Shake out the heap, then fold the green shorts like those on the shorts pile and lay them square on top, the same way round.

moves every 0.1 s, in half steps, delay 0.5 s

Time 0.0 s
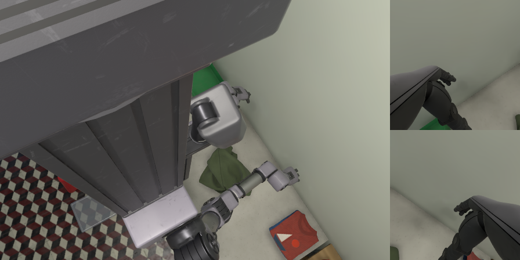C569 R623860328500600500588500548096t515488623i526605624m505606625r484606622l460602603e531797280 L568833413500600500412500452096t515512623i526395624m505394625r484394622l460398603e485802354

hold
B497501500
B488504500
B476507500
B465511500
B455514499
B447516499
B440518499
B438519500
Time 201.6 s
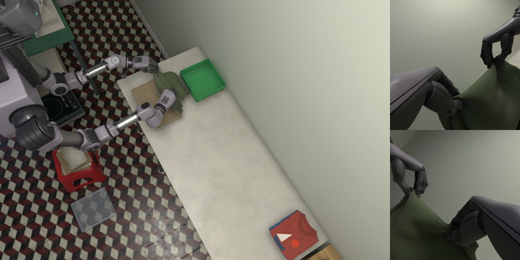C569 R484869447532573560536432564004t516533625i521552626m505552626r489549621l472549609e390840366 L461870482568573500427568498004t515466625i521447626m505447625r489450621l472452610e343841442

hold
hold
hold
hold
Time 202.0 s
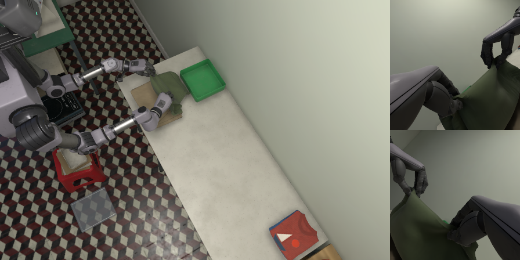C569 R479874444532573560536432564004t516533625i521552626m505552626r489549621l472549609e386841363 L457874479568573500427568498004t515466625i521447626m505447625r489450621l472452610e338842439

R490508493 L489510494
R481518488 L481518490
R476524485 L473524486
R478522486 L475522487
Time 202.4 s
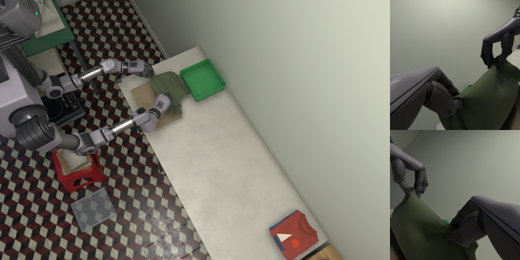C569 R478875444532573560536432564004t516533625i521552626m505552626r489549621l472549609e384842363 L455875478568573500427568498004t515466625i521447626m505447625r489450621l472452610e337843439

R480520487 L479520489
R478522486 L477520488
R476524485 L475522487
R476522485 L475522487
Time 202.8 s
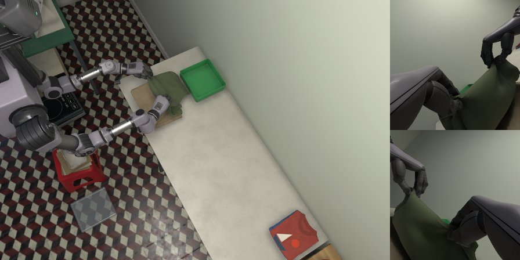C569 R475878442532573560536432564004t516533625i521552626m505552626r489549621l472549609e383842361 L453877477568573500427568498004t515466625i521447626m505447625r489450621l472452610e335843438

R477522488 L477524488
R479522489 L479522489
R481524488 L479524489
R481522488 L479522489
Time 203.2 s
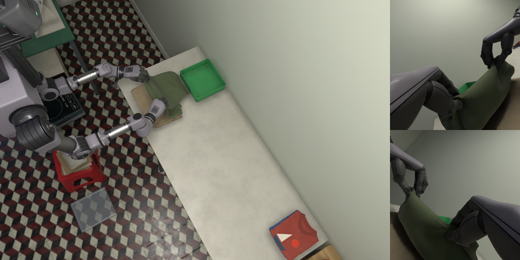C569 R470882439532573560536432564004t516533625i521552626m505552626r489549621l472549609e379844358 L448882474568573500427568498004t515466625i521447626m505447625r489450621l472452610e331844436

R480522487 L479524489
R480524487 L479522489
R481522488 L481522490
R483522489499500502500 L481522490
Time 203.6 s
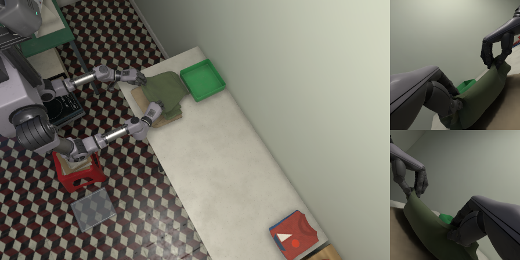C569 R465887437532573560536432564004t515533625i521552626m505552626r489549621l472549609e375844356 L443887471568573500427568498004t515466625i521447626m505447625r489450621l472452610e326845434

R481524488 L481524490499500502500
R482522491499500502500 L481522490
R489514492 L488514494
hold
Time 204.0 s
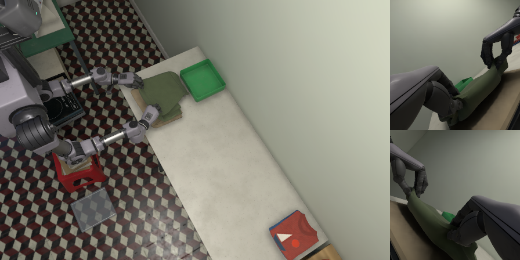C569 R461892434532573560536432564004t515533625i521552626m505552626r489549621l472549609e373845353 L439892469568573500427568498004t515466625i521447626m505447625r489450621l472452610e322845434

hold
hold
R500500500
hold
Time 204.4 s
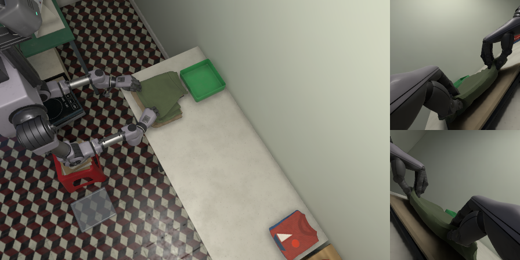C569 R458896432532574560537433564004t515533625i521552626m505552626r489549621l472549609e371845351 L435896467568574500426568497004t515466625i521447626m505447625r489450621l472452610e320845434

R495502497 L494502499
R489504494 L488504496
R484506492 L484506492
R484506492 L484506492
R487506491 L486506493499500502500
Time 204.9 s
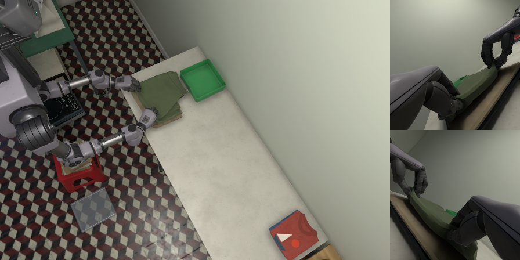C569 R458897432531574560537433564004t515533625i521552626m505552626r489549621l472549609e371845350 L435897467568574500426568497004t515466625i521447626m505447625r489450621l472452610e319845434

R490506493 L488506494
R492506494 L489506494
R491506495 L491506495
R493504496 L492504498
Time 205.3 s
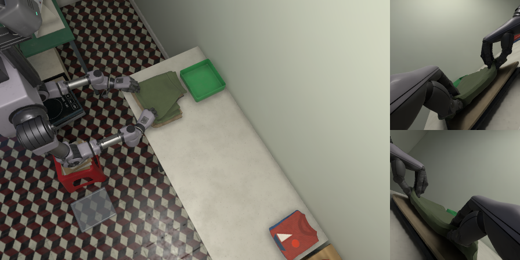C569 R455897431531574559537433564004t515533625i521552626m505552626r489549621l472549609e369845350 L433898466568574500426568497004t515466625i521447626m505447625r489450621l472452610e318845433

hold
hold
hold
hold
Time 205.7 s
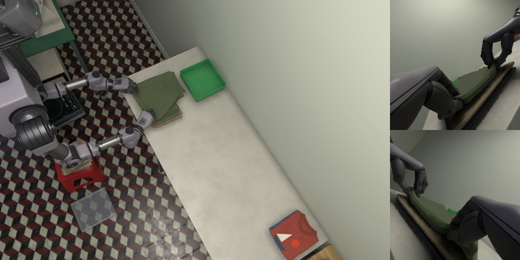C569 R453899430532574560537433564004t515533625i521552626m505552626r489549621l472549609e368845348 L431899464567574500426567497004t515466625i521447626m505447625r489450621l472452610e316845432

hold
hold
hold
hold
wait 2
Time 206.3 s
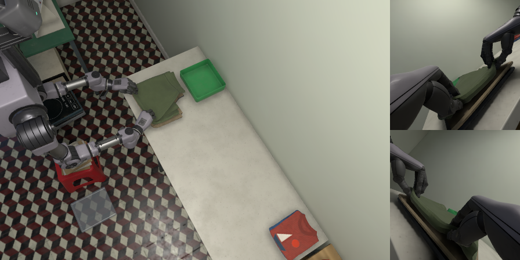C569 R453899430531574560537433564004t515533625i521552626m505552626r489549621l472549609e367845348 L430899464567574500426567497004t515466625i521447626m505447625r489450621l472452610e315845432

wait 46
R500496500499500502500t503532486i498482492m500492495r500499499l500502501 L498496499t503471488i498519492m500506497r500500499l500498500
R500494500498500504500t501516494i500497498m500503498r499509500l499506501 L500494500498500504500t501486494i500502498m500496499r499491501l498489501
Rt500496498i501513499m500514499r499514500l496520501 L499494502t500505499i501488500m500485500r499486501l496483501
R499498497t499488499i502518499m500514499r499516500l496521500 Lt500513500i502483499m500485500r499484500l496481500
Rt499485500i502517498m500516500r499511500 L498500499t499516501i502483498m500485500l497487499
Ri501509499m500509500r499510500l499506499 Li501490499m500493501r499492500l498492499
Rt500497500i500502500m500503500r500506500 Lt500503500i500498499m500498500
Rr500503500 Lt500499500i500501500m500501500
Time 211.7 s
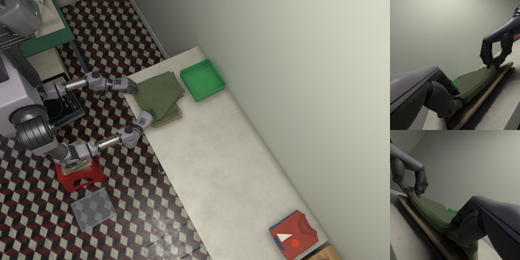C569 R453898430530575559538434565006t516535625i521555627m505556625r489555621l471553610e367845348 L430898464566575499425566497006t516464624i521444627m505443625r488444621l470445610e315845431

hold
hold
hold
hold
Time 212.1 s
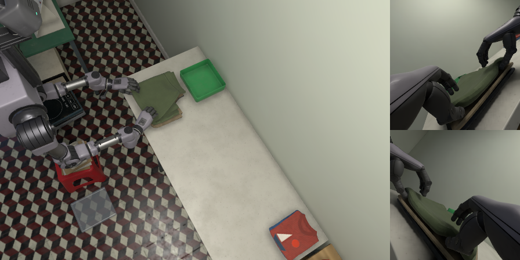C569 R453898429530575559538434565037t515521624i523573625m505572625r487571621l467572610e366845348 L430898464566575499425566497038t515479624i523427625m505427625r487430621l467428610e315845431

R492498498499500502500 L493498496
R486498493 L486498493
R482498491 L481498490499502502500
R482498491 L483496489
R484496492499500502500 L485496490499500502500
R482496491 L484496492
R481492488499500502500 L481494490499500502500
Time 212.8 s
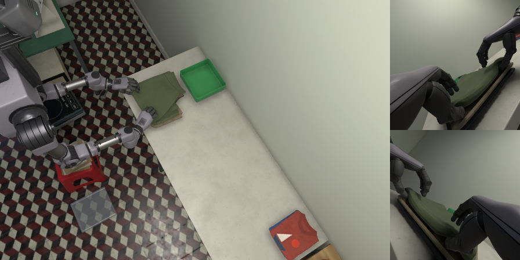C569 R452898429530575559538434565035t515521624i523572625m505572625r487572621l467572610e366845348 L430898464566575499425566497035t515478624i523428625m505428625r487429621l467427610e315845430

R481490488499500502500 L481490490499500502500
R481490488499500502500 L480490487
R481490490499500502500 L481488488499500502500
R479490489499500502500 L481488490498500504500
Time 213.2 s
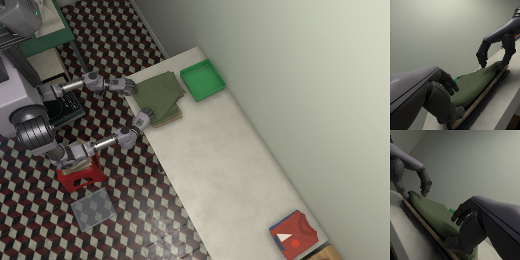C569 R449897427529576558539435565035t515521624i523572625m505572625r487572621l467572610e362845347 L426897462565576498424565497035t515478624i523428625m505428625r487429621l467427610e312844428

R479488489499500502500 L481490490
R481488490499500502500 L479490489
R481490490499500502500 L481490490499500502500
R488494494499500502500 L488494494
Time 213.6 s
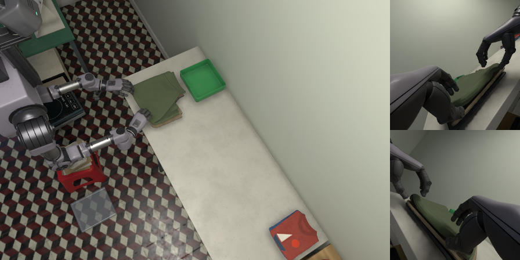C569 R445895425528576558540436565035t515521624i523572625m505572625r487572621l467572610e357845345 L422896460564577498423564496035t515478624i523428625m505428625r487429621l467427610e308844424

L497496496
hold
hold
R514484482495502504500t500498500i500502500m500503500r500503500l499503500 L495486522497500505500t500503500i500498500m500498500r500497500l500498500
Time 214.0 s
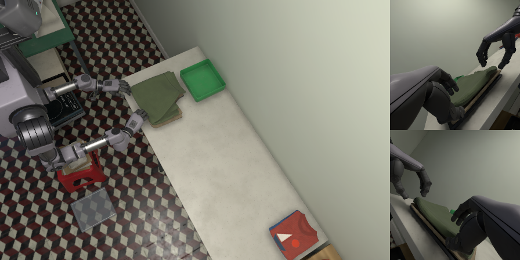C569 R440893422527577557541437566035t515521624i523572625m505572625r487572621l467572610e351844344 L418893457563578497422563496035t515478624i523428625m505428625r487429621l467427610e304842420

R529470466491502509500t500494500i501506500m500507500r499506500l499507500 L492470545496502512500t500506500i501495500m500494500r499493500l499495500
R535462459490504511500t500491500i501509500m500509500r499509500l498509500 L492462559495502513500t500509500i501491500m500491500r499491500l498492500
R535462459490504511500t500489500i501510500m500510500r499510500l498510500 L492462559495502513500t500510500i501490500m500490500r499490500l498491500
R533464459490504511500t500489500i501511500m500511500r499511500l498507500 L489464555497502514500t500511500i501489500m500489500r499490500l498490500
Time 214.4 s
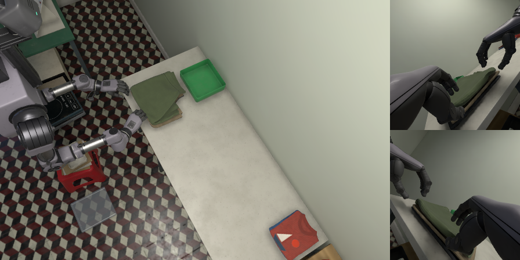C569 R438892422527578557541437566035t515521624i523572625m505572625r487572621l467572610e349843344 L416892456562578497422562496035t515478624i523428625m505428625r487429621l467427610e303842418

R536464462490504511500t500489500i501511500m500511500r499511500l499506499 L493464553496502516500t500511500i501490500m500489500r499489500l498491499
R540458476485506512500t500489500i501511500m500511500r499511500l499506498 L506458548497498519500t500511500i501490500m500489500r499489500l498492498
R543454495482508513500t500489500i501510500m500510500r499510500l498508497 L522454541498494521500t500511500i501490500m500490500r499489500l498492497
R546450506482510513500t500489500i501507501m500510500r499510500l498509497 L530450538497492523500t500511500i501489500m500490500r499490500l498492496
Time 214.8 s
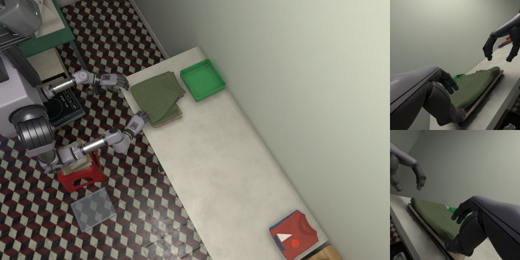C569 R443887416523582553545443568047t515516624i523578625m505578625r486578621l465579610e351844341 L415887464557582494418557495046t515484624i523423625m505422625r486422621l465422610e303843423

R548450507482510513500t501490499i501507500m500511500r499508500l498508497 L531450536497490523500t500510499i501490499m500489500r499490500l498492496
R544452507481508515500i501506499r499507500l499506497 L527452534500490522500t501507499r499493500l499493497
R545452505481508515500l499504498 L527452534500492522500i500497500
R547450504480508512500 L531450536499492524500
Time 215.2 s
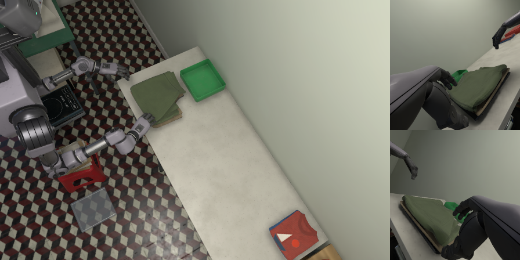C569 R450880408518588545552453571075t515502624i525592625m505592625r485593622l463589609e356844338 L413880475547588491412547494074t515497624i525409625m505408625r485408622l463409608e304844433

R546452506480508512500 L530452538499492524500t500501500
R546452506481508515500 L529452535499492524500
R545452505481508515500 L527452534497492523500
R546452506482508513500 L529452535497492523500
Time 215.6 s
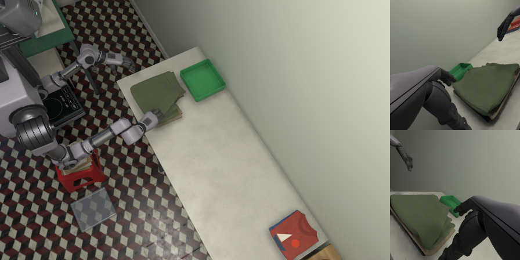C569 R459870408510594532561469573096t515489623i526603625m505605625r484604622l461599605e366845348 L418870483532594492406531487096t515511624i526396625m505395625r484395622l461400605e318845436

R542456506483508511500 L527456534500492522500
R528472503489504508500 L517470523
L505488507500498504500
L496502498
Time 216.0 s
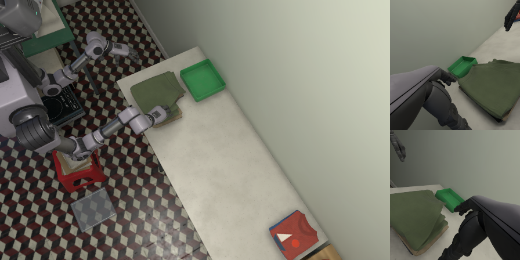C569 R469860409502598518568486572096t515488623i526605625m505606625r484606622l460602603e381843358 L424860490516598492403514481096t515513623i526396625m505394625r484394622l460398603e335843443

hold
R502498501
hold
hold
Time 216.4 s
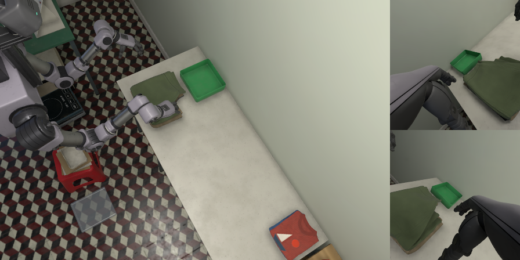C569 R477851409494600507572499569096t515488623i526605625m505606625r484606622l460602603e395838366 L429851497503600492403501476096t515512623i526396625m505394625r484394622l460398603e349838450

R503500499
hold
hold
hold
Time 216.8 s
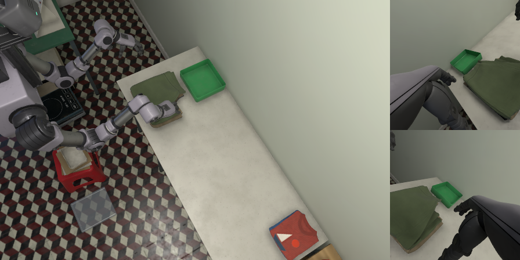C569 R477851409494600507572500570096t515488623i526605625m505606625r484606622l460602603e395838366 L429851497502600492403500476096t515512623i526396625m505394625r484394622l460398603e349838450

hold
hold
hold
hold
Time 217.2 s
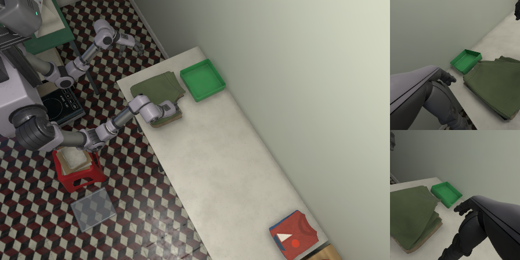C569 R477851409494600507572500570096t515488623i526605625m505606625r484606622l460602603e396838366 L429851497502600492403500476096t515512623i526396625m505394625r484394622l460398603e349838450

hold
hold
hold
hold
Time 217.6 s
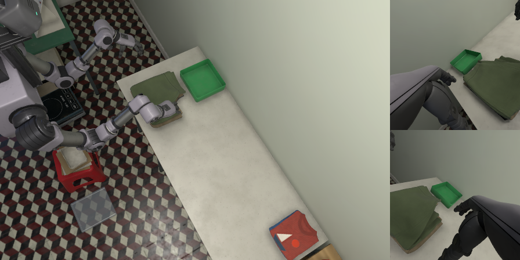C569 R477851409494600507572500570096t515488623i526605625m505606625r484606622l460602603e396838366 L429851497502600492403500476096t515512623i526396625m505394625r484394622l460398603e349838450

hold
hold
hold
hold
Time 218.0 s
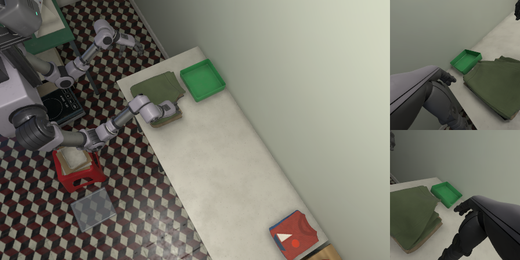C569 R477851409494600507572500570096t515488623i526605625m505606625r484606622l460602603e396838366 L429851497502600492403500476096t515512623i526396625m505394625r484394622l460398603e349838450

done
